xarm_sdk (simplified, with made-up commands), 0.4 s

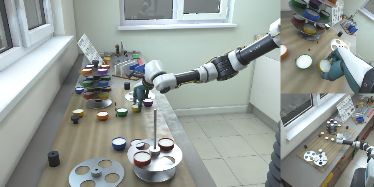R 382 -655 43, 17 -5 -98, -25 -97 0, 31, tips 15 14 125, 15 76 126, 6 44 74, -10 40 66, -22 39 59. Base. Camera 912 237 504, -49 -79 -36, -85 53 -1
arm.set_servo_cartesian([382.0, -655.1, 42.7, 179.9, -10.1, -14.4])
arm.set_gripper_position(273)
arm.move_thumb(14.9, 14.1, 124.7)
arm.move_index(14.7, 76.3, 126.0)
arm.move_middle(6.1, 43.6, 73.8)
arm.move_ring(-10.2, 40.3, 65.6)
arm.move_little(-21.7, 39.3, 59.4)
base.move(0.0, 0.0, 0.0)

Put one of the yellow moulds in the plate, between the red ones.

arm.set_servo_cartesian([384.3, -649.7, 56.0, 180.0, -10.0, -12.9])
arm.set_gripper_position(129)
arm.move_thumb(15.3, 30.7, 122.5)
arm.move_index(16.3, 59.8, 123.2)
arm.move_middle(6.1, 43.7, 69.5)
arm.move_ring(-10.2, 40.3, 61.3)
arm.move_little(-20.2, 39.3, 55.1)
base.move(0.0, -0.1, 0.0)
